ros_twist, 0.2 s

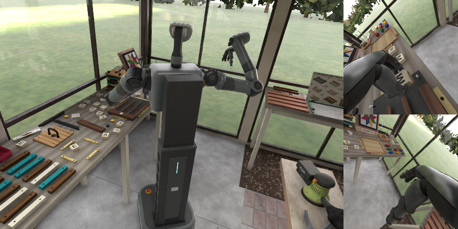R 361 -487 1296, 0 0 -100, 100 0 0, 96, tips 17 -13 122, 29 106 123, 6 107 125, -18 107 121. L 603 81 917, 0 1 -100, -82 57 1, 35, tips 17 -20 123, 26 -72 124, 6 -71 125, -13 -42 57. Base. Camera -1075 325 1744, 83 -24 -51, -23 -97 8

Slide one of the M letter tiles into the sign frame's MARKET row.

right_twist: {linear: {x: 0.000, y: 0.000, z: 0.000}, angular: {x: 0.00, y: 0.00, z: 0.00}}
right_gripper: {position: 0.096}
right_thumb: {thumb_x: 0.000, thumb_y: 0.000, thumb_z: 0.000}
right_index: {index_x: 0.000, index_y: 0.000, index_z: 0.000}
right_middle: {middle_x: 0.000, middle_y: 0.000, middle_z: 0.000}
right_ring: {ring_x: 0.000, ring_y: 0.000, ring_z: 0.000}
left_twist: {linear: {x: 0.005, y: -0.005, z: -0.066}, angular: {x: 0.10, y: -0.02, z: -0.10}}
left_gripper: {position: 0.020}
left_thumb: {thumb_x: 0.000, thumb_y: 0.000, thumb_z: 0.000}
left_index: {index_x: 0.000, index_y: 0.000, index_z: 0.000}
left_middle: {middle_x: 0.000, middle_y: 0.000, middle_z: 0.000}
left_ring: {ring_x: 0.000, ring_y: 0.000, ring_z: 0.000}
cmd_vel: {linear: {x: 0.000, y: 0.000}, angular: {z: 0.00}}
